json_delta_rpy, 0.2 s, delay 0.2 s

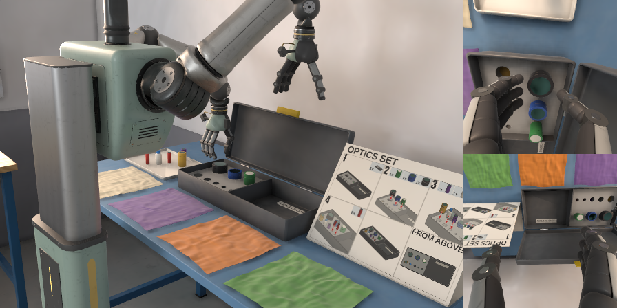R 502 -249 409, 0 0 -100, 0 100 0, 126, tips 0 -75 145, 23 74 147, 0 74 147, -23 74 147. L 541 142 122, 0 0 -100, 100 -5 0, 56, tips 0 38 145, 23 -35 147, 0 -36 147, -23 -36 147. Base. Camera -597 -1107 647, 66 69 -30, 72 -69 2

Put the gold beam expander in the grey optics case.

{"right": {"position": {"x": 0.2, "y": 1.0, "z": 0.1}}, "left": {"position": {"x": 1.0, "y": 38.9, "z": 0.3}, "grip": 0.39, "thumb": {"thumb_x": 0.0, "thumb_y": -2.0, "thumb_z": 0.0}, "index": {"index_x": 0.0, "index_y": 2.2, "index_z": 0.0}, "middle": {"middle_x": 0.0, "middle_y": 2.1, "middle_z": 0.0}, "ring": {"ring_x": 0.0, "ring_y": 3.2, "ring_z": 0.0}}}
